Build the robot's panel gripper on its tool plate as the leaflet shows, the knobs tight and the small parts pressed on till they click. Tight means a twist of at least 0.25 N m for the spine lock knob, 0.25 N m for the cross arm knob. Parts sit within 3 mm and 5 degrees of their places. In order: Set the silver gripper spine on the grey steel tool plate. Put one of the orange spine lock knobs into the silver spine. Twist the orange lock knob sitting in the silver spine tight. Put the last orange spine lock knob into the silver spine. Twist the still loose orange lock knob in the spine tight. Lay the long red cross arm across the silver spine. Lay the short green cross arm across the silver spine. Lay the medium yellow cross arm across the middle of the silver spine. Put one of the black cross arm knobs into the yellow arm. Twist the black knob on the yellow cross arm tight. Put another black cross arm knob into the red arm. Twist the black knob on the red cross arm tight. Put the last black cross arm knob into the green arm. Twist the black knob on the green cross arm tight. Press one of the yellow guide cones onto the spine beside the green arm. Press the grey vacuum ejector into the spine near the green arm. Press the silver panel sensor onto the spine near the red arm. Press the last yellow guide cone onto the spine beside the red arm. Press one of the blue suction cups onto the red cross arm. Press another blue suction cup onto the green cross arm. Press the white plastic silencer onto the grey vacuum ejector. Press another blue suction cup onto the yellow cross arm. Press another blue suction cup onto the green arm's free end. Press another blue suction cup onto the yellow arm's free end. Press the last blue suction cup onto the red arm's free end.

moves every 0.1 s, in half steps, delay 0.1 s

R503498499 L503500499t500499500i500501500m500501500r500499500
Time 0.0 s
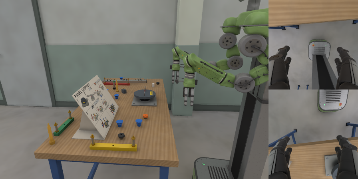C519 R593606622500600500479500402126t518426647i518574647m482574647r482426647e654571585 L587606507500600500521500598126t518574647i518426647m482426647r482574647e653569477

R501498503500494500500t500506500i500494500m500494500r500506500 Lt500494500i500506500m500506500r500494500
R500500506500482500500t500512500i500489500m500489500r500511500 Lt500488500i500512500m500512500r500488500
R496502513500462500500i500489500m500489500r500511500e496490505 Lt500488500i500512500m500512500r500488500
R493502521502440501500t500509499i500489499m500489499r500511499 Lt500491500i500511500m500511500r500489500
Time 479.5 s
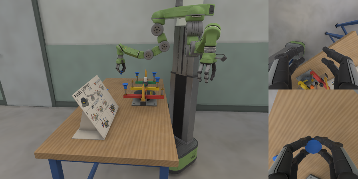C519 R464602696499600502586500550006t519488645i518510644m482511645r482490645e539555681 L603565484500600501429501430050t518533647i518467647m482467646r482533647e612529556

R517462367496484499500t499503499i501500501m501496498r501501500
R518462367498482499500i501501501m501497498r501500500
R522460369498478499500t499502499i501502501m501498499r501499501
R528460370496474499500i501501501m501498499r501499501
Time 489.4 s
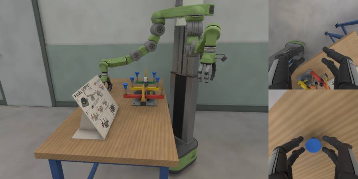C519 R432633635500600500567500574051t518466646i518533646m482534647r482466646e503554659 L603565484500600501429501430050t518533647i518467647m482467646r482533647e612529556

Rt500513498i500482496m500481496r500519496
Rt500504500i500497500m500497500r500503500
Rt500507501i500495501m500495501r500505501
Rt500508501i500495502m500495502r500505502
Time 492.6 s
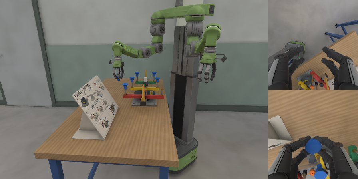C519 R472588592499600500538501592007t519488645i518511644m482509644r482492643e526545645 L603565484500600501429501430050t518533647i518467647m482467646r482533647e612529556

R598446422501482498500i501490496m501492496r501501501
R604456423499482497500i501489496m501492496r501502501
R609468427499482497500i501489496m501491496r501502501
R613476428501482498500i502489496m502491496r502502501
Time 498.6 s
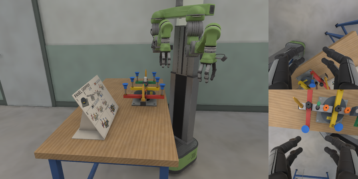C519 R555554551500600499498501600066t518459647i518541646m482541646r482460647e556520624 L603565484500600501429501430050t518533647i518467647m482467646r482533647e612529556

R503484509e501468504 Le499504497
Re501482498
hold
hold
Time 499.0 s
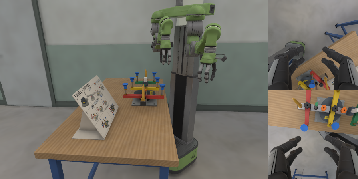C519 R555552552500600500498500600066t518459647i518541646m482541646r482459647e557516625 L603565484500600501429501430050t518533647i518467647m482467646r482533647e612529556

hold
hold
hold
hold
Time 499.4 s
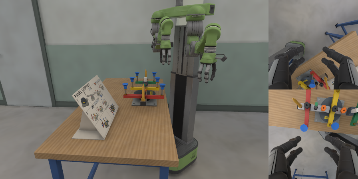C519 R555552552500600500498500600066t518459647i518541646m482541646r482459647e557516625 L603565484500600501429501430050t518533647i518467647m482467646r482533647e612529556

hold
hold
hold
hold
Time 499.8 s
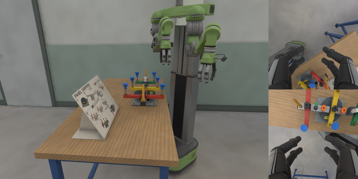C519 R555552552500600500498500600066t518459647i518541646m482541646r482459647e557516625 L603565484500600501429501430050t518533647i518467647m482467646r482533647e612529556

hold
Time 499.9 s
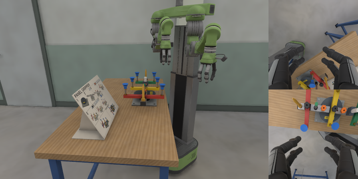C519 R555552552500600500498500600066t518459647i518541646m482541646r482459647e557516625 L603565484500600501429501430050t518533647i518467647m482467646r482533647e612529556

hold
hold
hold
R501498504
done
